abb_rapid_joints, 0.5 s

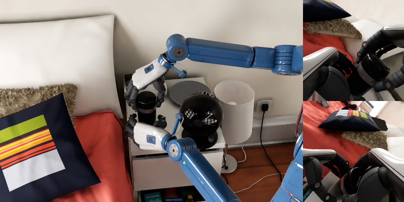R joints 49 22 -50 84 53 -66 -7, 818 -25 727, 0 0 -100, 65 76 0, 68, tips 22 23 176, 30 112 178, 5 114 178, -18 108 173, -39 111 155. L joints 6 0 -20 91 -20 -24 101, 810 -13 666, 60 -72 -34, -77 -64 0, 85, tips 21 -13 176, 30 -120 179, 6 -120 178, -17 -119 173, -39 -118 155. Torso joints 282. Camera -34 982 1863, 49 -59 -65, -78 -63 -1
T_ROB_R: MoveAbsJ [48.8,22.2,-50.4,83.6,53.5,-65.6,-7.2], vmax, fine, tool0;
T_ROB_R: g_MoveTo 68.1;
T_ROB_R: Set_thumb [22.1,23.2,176.3];
T_ROB_R: Set_index [29.8,111.6,177.8];
T_ROB_R: Set_middle [5.2,113.7,178.1];
T_ROB_R: Set_ring [-17.6,107.9,172.7];
T_ROB_R: Set_little [-39.3,110.5,155.4];
T_ROB_L: MoveAbsJ [6.0,-0.1,-20.3,90.9,-20.2,-23.7,100.6], vmax, fine, tool0;
T_ROB_L: g_MoveTo 85.5;
T_ROB_L: Set_thumb [20.9,-13.0,176.4];
T_ROB_L: Set_index [29.6,-119.7,178.6];
T_ROB_L: Set_middle [5.6,-120.0,178.1];
T_ROB_L: Set_ring [-17.5,-119.4,172.7];
T_ROB_L: Set_little [-39.1,-117.6,155.1];
Set_torso [282.0];

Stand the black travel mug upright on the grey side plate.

T_ROB_R: MoveAbsJ [50.3,27.2,-47.4,87.6,57.7,-69.4,-8.1], vmax, fine, tool0;
T_ROB_R: g_MoveTo 53.5;
T_ROB_R: Set_thumb [23.1,48.4,171.6];
T_ROB_R: Set_index [29.1,95.3,175.8];
T_ROB_R: Set_middle [5.9,101.0,176.1];
T_ROB_R: Set_ring [-17.6,104.9,172.7];
T_ROB_R: Set_little [-39.3,107.6,155.4];
T_ROB_L: MoveAbsJ [-0.4,10.1,-20.6,105.0,-13.9,-28.4,101.5], vmax, fine, tool0;
T_ROB_L: g_MoveTo 98.2;
T_ROB_L: Set_thumb [20.9,-6.4,176.5];
T_ROB_L: Set_index [29.6,-126.1,178.6];
T_ROB_L: Set_middle [5.6,-125.6,178.1];
T_ROB_L: Set_ring [-17.4,-127.3,172.7];
T_ROB_L: Set_little [-39.3,-129.9,154.3];
